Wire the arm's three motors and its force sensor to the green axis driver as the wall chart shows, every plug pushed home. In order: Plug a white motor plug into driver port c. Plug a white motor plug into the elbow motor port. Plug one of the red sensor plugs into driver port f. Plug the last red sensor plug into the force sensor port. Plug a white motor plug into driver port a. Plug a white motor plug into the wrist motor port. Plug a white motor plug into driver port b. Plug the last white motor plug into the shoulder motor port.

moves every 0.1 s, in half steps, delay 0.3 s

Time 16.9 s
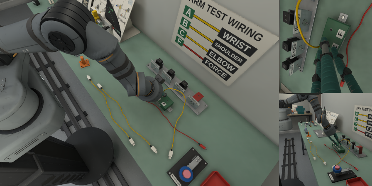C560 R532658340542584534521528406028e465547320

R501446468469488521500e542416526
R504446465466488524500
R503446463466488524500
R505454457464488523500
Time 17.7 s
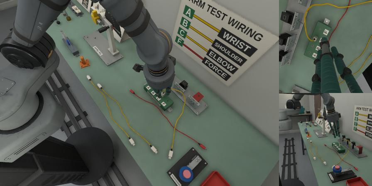C560 R529633328520598507530501405028e473519326

R516540427457486525500
R516540429457486525532
R515540431457486525500
R515540431457486525500
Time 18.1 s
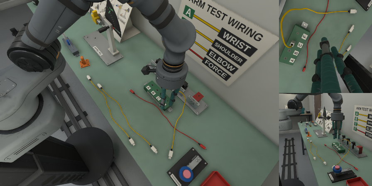C560 R532635315502598479542480411028e484525329

R511542429457486525500
R509542431457484525500
R506542432457484525500
R505542434458484523500
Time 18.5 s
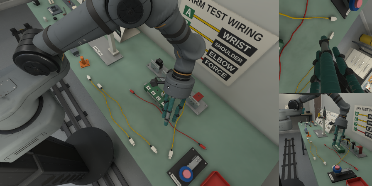C560 R535643300488586450555464425041e499541331

R507542434459484523500
R506544444465486521500
R503550458473490516500
R502544477484494509500
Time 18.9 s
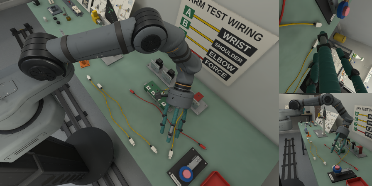C560 R536651285481564425570456444060e509562332

R501528492
R501516498498498499500
hold
hold
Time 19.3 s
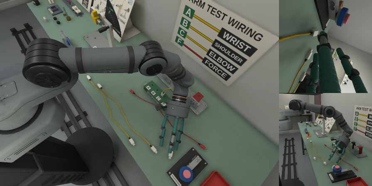C560 R537661276480545413579455458060e512585331

hold
hold
hold
R497500503 B500498500
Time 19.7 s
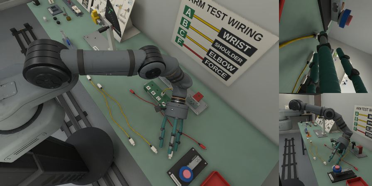C560 R537663276480544412579455460060e512588331

R493500506 B500496500
R492500510 B500494500
R489500513 B500492500
R487500517 B499490500
R487502519 B499488500
